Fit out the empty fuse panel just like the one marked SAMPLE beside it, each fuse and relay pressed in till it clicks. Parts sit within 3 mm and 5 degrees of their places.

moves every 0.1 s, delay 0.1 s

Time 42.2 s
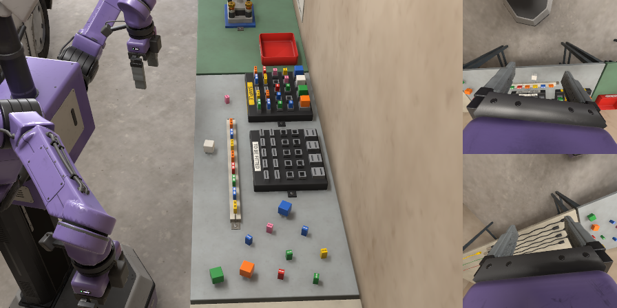C544 R451713375500600500518500598094e402666443 L444715549500600500519500598094e421684626

hold
R500498500 L500498500
R500494500e500494500 L500494500e500494500
R500487500e500487500 L500487500e500487500
R500480500e500479500 L500480500e500479500
R499473500e500474500 L499473500e500474500
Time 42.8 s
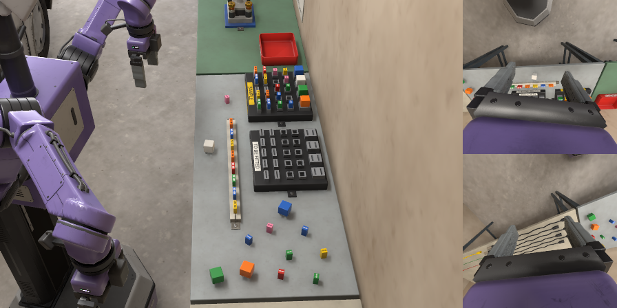C544 R451711375500600500518500598094e402664442 L444714548500600500519500598094e421682626

R499467500e499472499 L499467500e499470499
R500466500e499471498 L500466500e499470499
R500468500e499472499 L500468500e499470499
R500471500e500472499 L500471500e500472500
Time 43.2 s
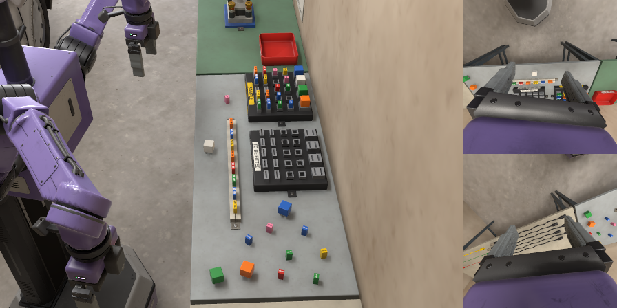C544 R451700375500600500519500598094e401653442 L444703548500600500519500598094e420671625

R500472500e500472500 L500472500e500472500
R500473500e500472500 L500473500e500473500
R500473500e500472500 L500473500e500473500
R500472500e500472500 L500473500e500473500
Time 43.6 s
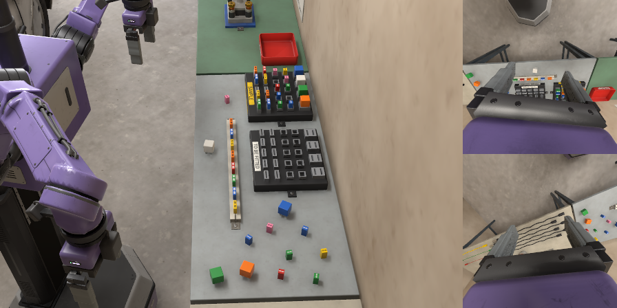C544 R451692375500600500519500598094e401647442 L444695548500600500519500598094e420664625

R500472500e500472500 L500472500e500472500
R500472500e500472500 L500472500e500472500
R500473500e500472500 L500473500e500473500
R500473500e500472500 L500473500e500473500
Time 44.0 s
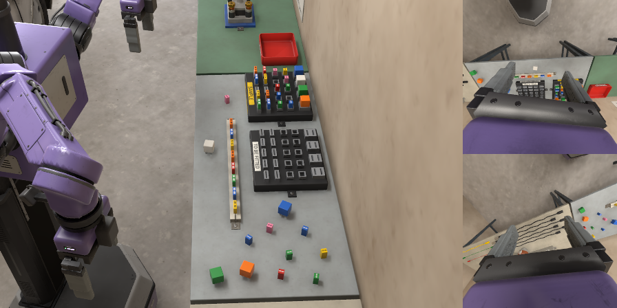C544 R451683374500600500519500598094e401638442 L444686548500600500519500598094e420655625

R500473500e500472500 L500473500e500473500
R500472500e500472500 L500472500e500472500
R500473500e501472501 L500473500e500473501
R500477500e502472502 L500477500e501474502
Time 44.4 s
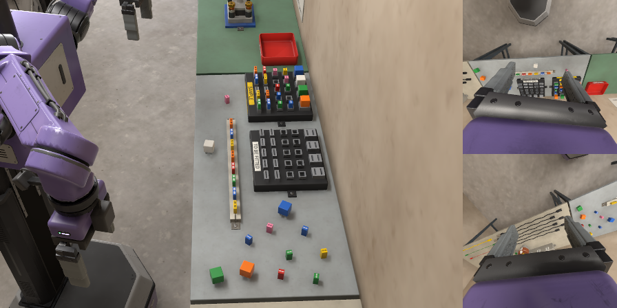C544 R451674374500600500519500598094e401629442 L444677548500600500519500598094e420646625

R500483500e502477502 L500483500e501480502
hold
hold
hold
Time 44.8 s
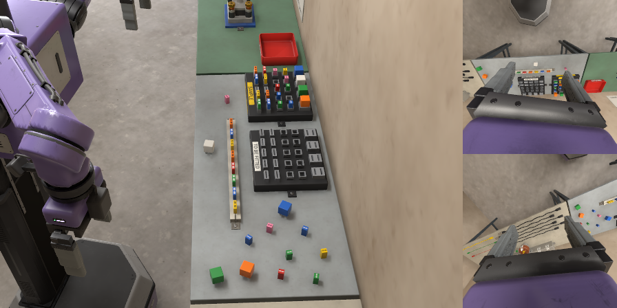C544 R451668375500600500518500598094e402621442 L444671548500600500519500598094e421639626

R500499500
hold
hold
B503500504
B510500515
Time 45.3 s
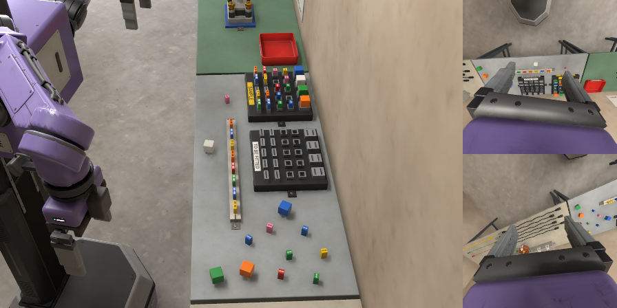C544 R451668374500600500518500598094e402621442 L444670548500600500519500598094e421639626

B521501532
R505501501 L503501501 B532501548
R508501503 L506502503 B541502560
R508501503 B546503568
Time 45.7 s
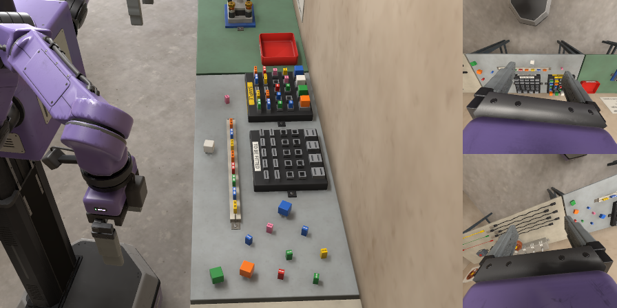C544 R473668383501600500509500600094e423621447 L450670555501600500509500600094e419639631

B549503573
B548503571
B545503565
B538502557
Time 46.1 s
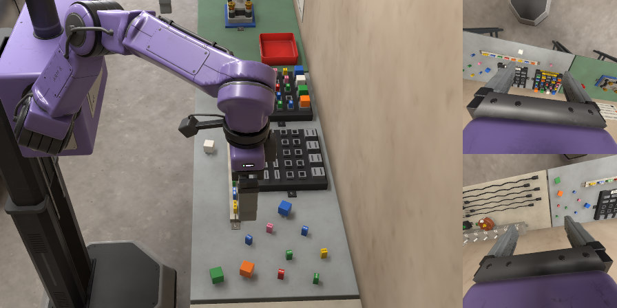C544 R516668405500600500490500600094e449621456 L461671570500600500491500600094e416639637

B530501542
B519501527
R495499497 B508501512
R494499496 L496498496
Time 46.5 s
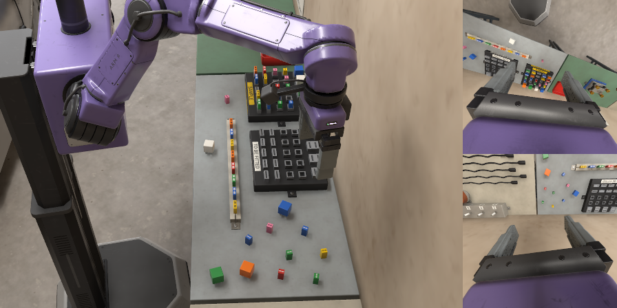C544 R543668426500600500477500597094e470621467 L467671582500600500477500597094e413639642

hold
hold
hold
hold
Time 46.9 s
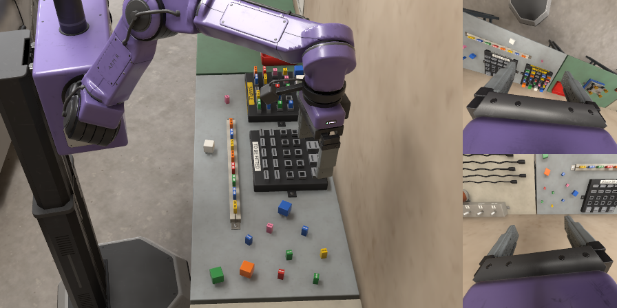C544 R541668425500600500477500597094e470621467 L465670581500600500477500597094e413639642

R502500501
hold
hold
hold
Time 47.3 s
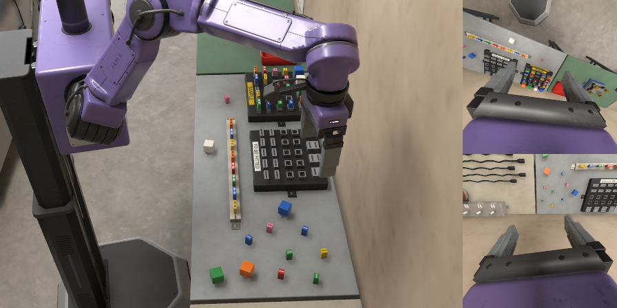C544 R543668425500600500477500597094e470621467 L466670581500600500477500597094e413639642

hold
hold
R500509505500500500460 L506504493500500500460 B500500500
R498519509500501500460 L511510484500501499460
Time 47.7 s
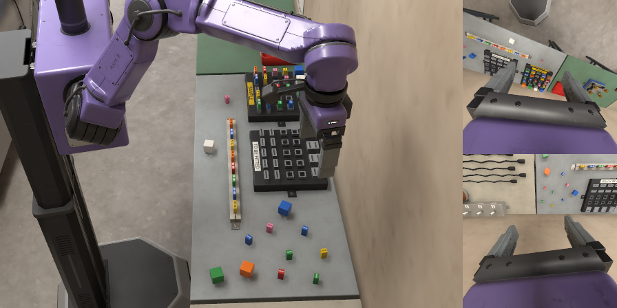C544 R542668425500600500477500597094e470621467 L466670581500600500477500597094e413639642

R497536514500501500460 L519520471501502498462
R498549518500501500474 L526531462501503497500
R498560521500501500500e504506527 L530541457501503496500
R498565522500502500500e507509527 L532547455500503496500
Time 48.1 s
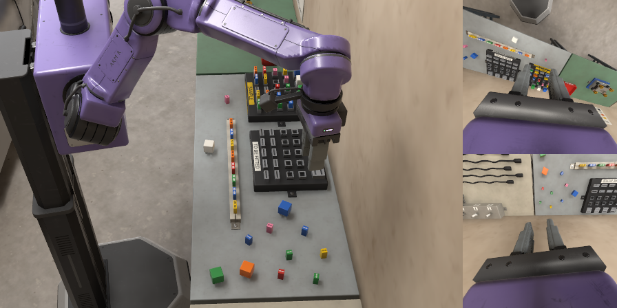C544 R542677429500600500478500598028e470621472 L471675574502600501479499598038e420636639

R497568522e509512525 L531550455500503495500
R496568521500502500500e511513521 L530552456499504495500
R496569519500502500500e513515518 L529554457500504495500
R496569517e516516515 L528556458500504495500
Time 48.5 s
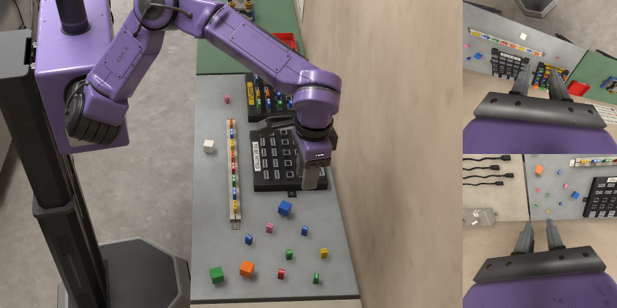C544 R541702437500600500480500598028e473625481 L482693558506600502482499598038e438636629

R497570516500502500500 L527558460500503495500
R498570515500502500500 L526559462499503495500
R497570514 L525561464499504495500
R497570512500502500500e524526504 L523563466499504495500
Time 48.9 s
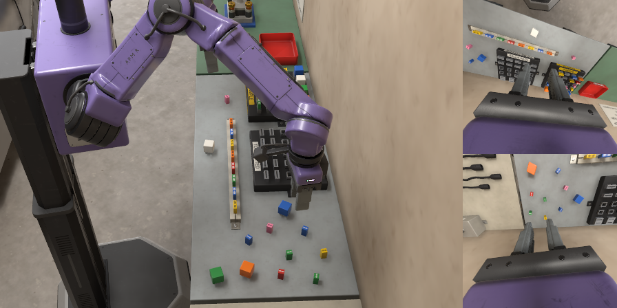C544 R540724442500600500482500598028e480632484 L491712546511599502486499599038e453641618

R498570511500502500500 L522564469500504495500
R498571508500502500500 L520566472500504495500
R499570507500502500500 L518568475500503495500
R499567505e525535494 L516570478500503495500
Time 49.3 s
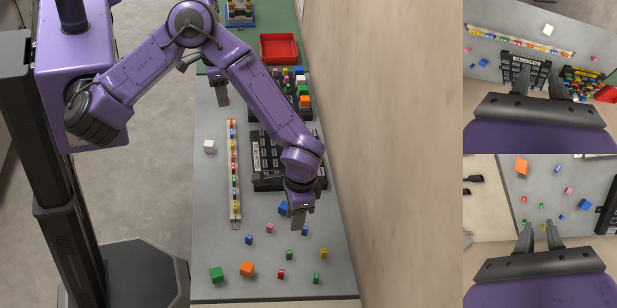C544 R540744445500600500484500599028e486639485 L497730537515599502490499599038e461647610

R499557503e521533495 L512570482500503495500
R499545502500501499500 L509568487500504496500
R499528501 L506559492499503496500
L503547496499503497500
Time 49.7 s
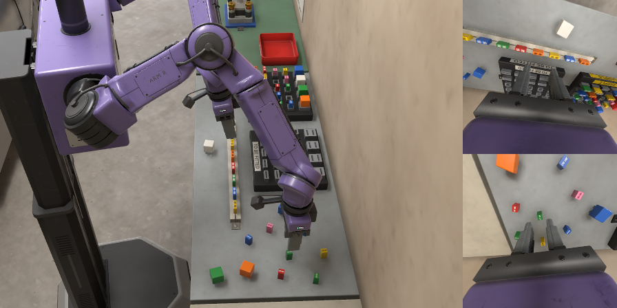C544 R539766446500600500485500599028e494651482 L502755530520598502494499600038e471661599

L501530499
L500515500
L500505500500500499500
hold
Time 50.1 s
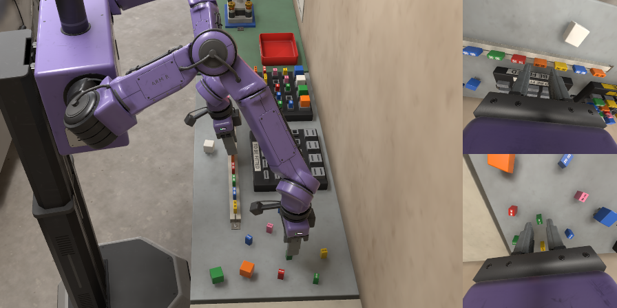C544 R539768446500600500486500599028e495651482 L502764530522598501495500600038e472665598

hold
hold
R499509500500498500500
R499518500500496500500
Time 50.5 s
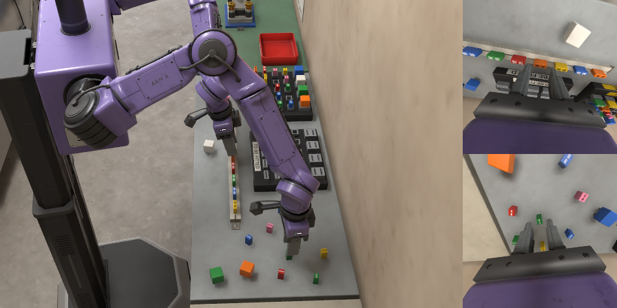C544 R539768446500600500486500599028e495651482 L503764529522597501495500600038e472666597

R498522499500495501500
R499520499500496500500
R499513500
R500508500
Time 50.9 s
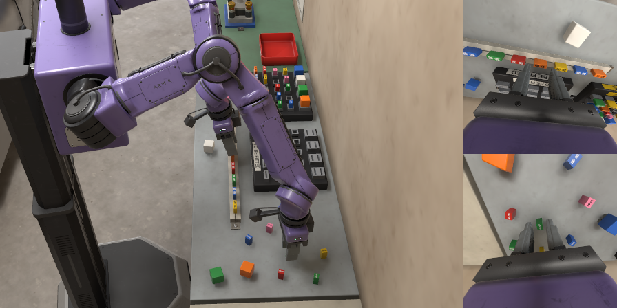C544 R539774446500600500481500598028e497655480 L503764529522597501495500600038e472666597

hold
hold
hold
R500500500500500500472
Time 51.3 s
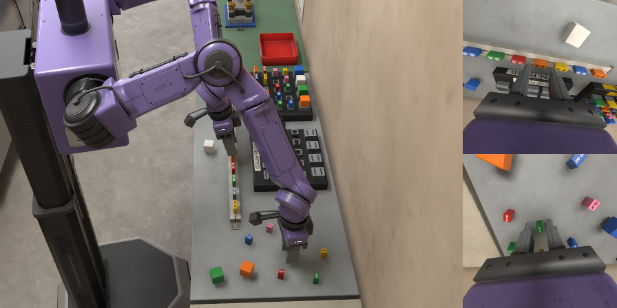C544 R539776446500600500480500598028e497656480 L503764529522597501495500600038e472666597

hold
hold
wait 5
R499499501
R500491502500497500500
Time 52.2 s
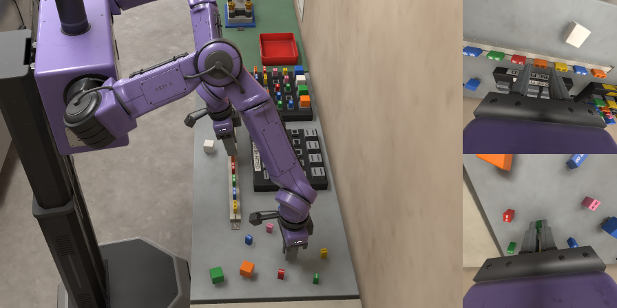C544 R539776446500600500480500598011e497656480 L503764529522597501495500600038e472666597

R500481506500494500500
R502472516500488500500
R503469527500483501500e485480521
R505471538500479501500e483483526
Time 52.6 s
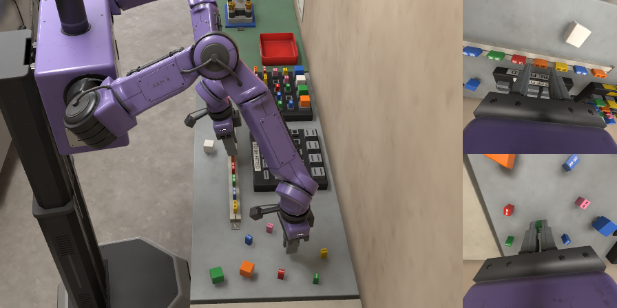C544 R539768450500600500470500595011e494651483 L503764529522597501495500600038e472665597

R506475544500477501500e483486527
R507480548500476500500e484487523
R506484549500476500500e486486515
R506487550500476500500e488486507
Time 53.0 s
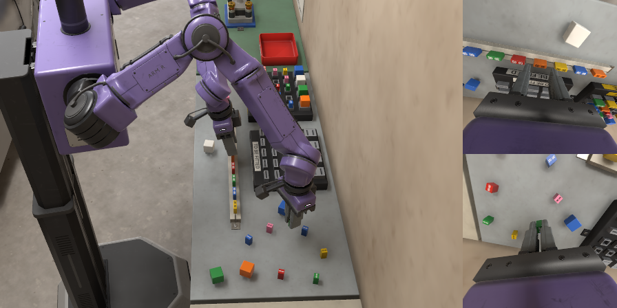C544 R541761465500600500446500584011e489646491 L503764529522597501495500600038e472665597

R507489551500476500500e491487501
R507490552500476500500e493491501 L500500500
R508492552501476500500e495494502
R507494552501477500500e497497501
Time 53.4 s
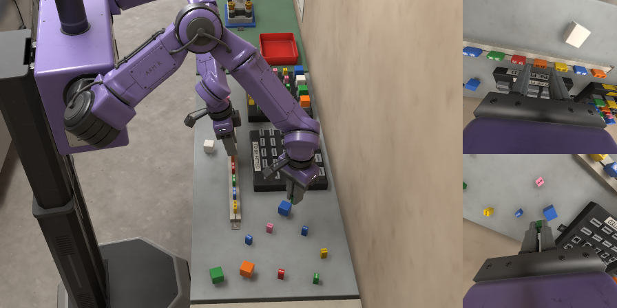C544 R543758481500600499426500567011e486643492 L503764529522597501495500600038e472665597

R507495552501477500500e499499500
R507496552500477500500e500503504
R507497552500476500500e502506505
R507499552500476500500e503509506
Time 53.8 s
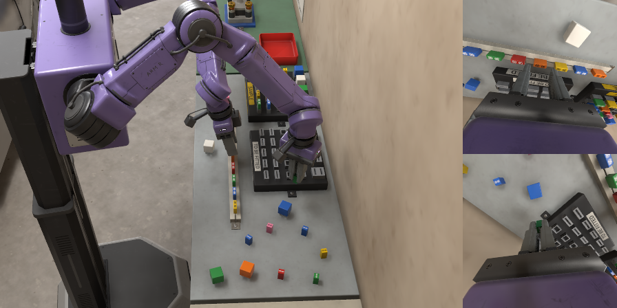C544 R546757498499600500411500545011e486643493 L503764529522597501495500600038e472665597

R507500552500476500500e505511504
R507501552501477500500e507514504
R507503552501477500500e507517507
R507505552501477500500e509521507
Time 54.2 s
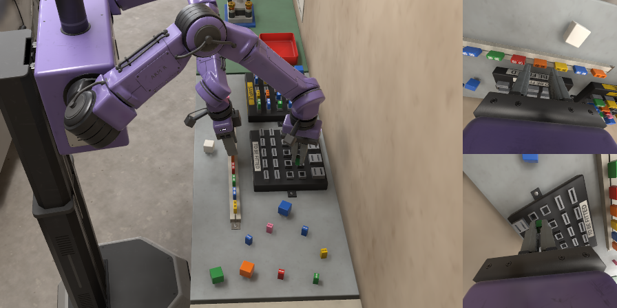C544 R548757515499600500402499520011e488647494 L503764529522597501495500600038e472665597

R507509550500477499500e509525508
R506513541500481499500
R504516530500486499500
R502513517
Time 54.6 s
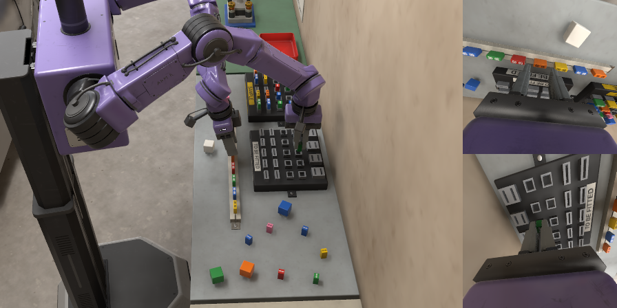C544 R550760529500600499400500498011e490656497 L503764530522597501495500600038e472666597

hold
R500503502501499500500
hold
hold
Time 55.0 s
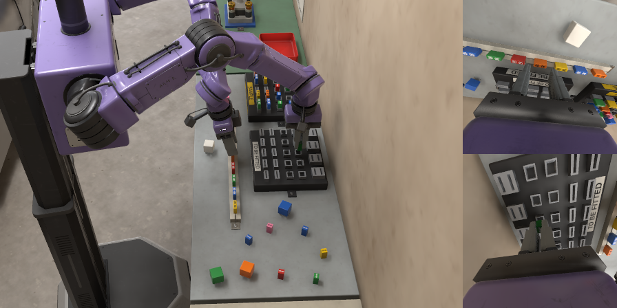C544 R550762531500600500400500495011e491658498 L503764529522597501495500600038e472666597

hold
R500503500
R499507499
R499510499
R499512500
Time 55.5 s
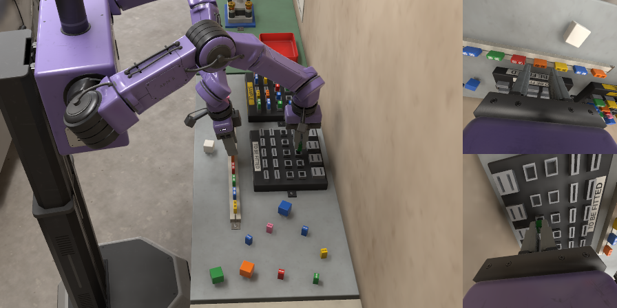C544 R550764531500600500400500495011e491659498 L503764529522597501495500600038e472666597

R500515500
R500518500
R500515499
R500512499
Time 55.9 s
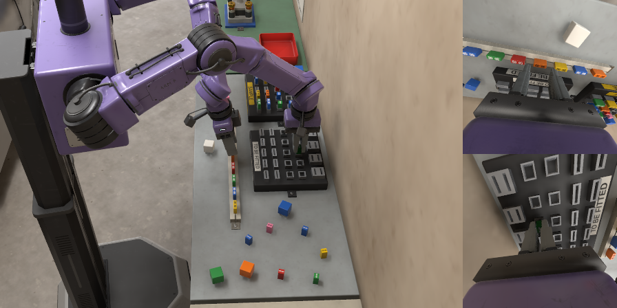C544 R550767531500600500400500495011e492661498 L502764530523597501495500600038e472666597

R500504499
R500499499
R500497499
hold
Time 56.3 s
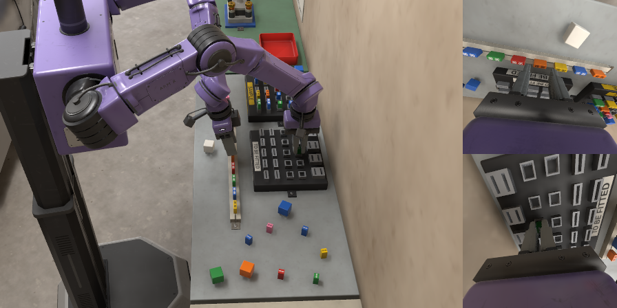C544 R550767531500600500400500495011e492661498 L502764529523597501495500600038e472666597

hold
hold
R500498499499500500510
R500499499499500500508
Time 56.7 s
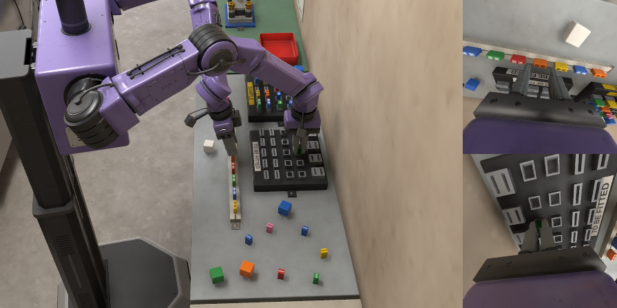C544 R550767531500600500400500495019e492661498 L503764530522597501495500600038e472666597

R500500500
R499500500
R499493500
R499482498
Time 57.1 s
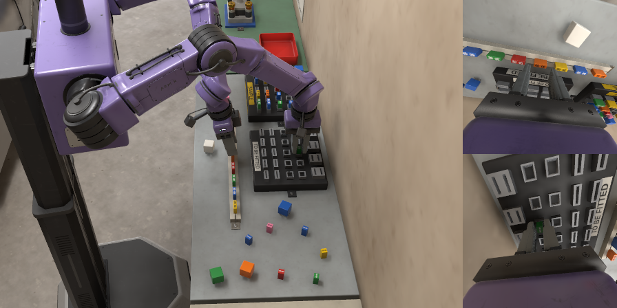C544 R550767531500600499400500495019e492661498 L503764529522597501495500600038e472666597

R496470489500502500500
R492462477501505500500
R486464462500508500500
R482471450500510500511
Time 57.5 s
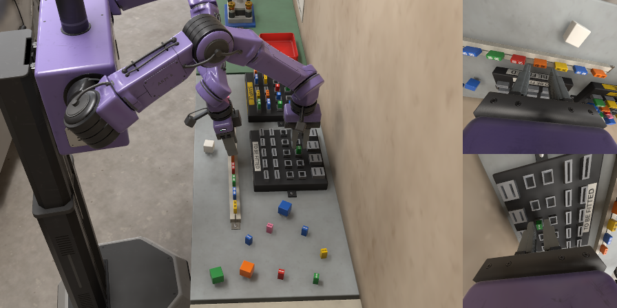C544 R549758527500600500400500498019e490654496 L503764530522597501495500600038e472666597

R479481442500511500500
R478488438500511500500
R477495437500511501500
R477499436500511501500
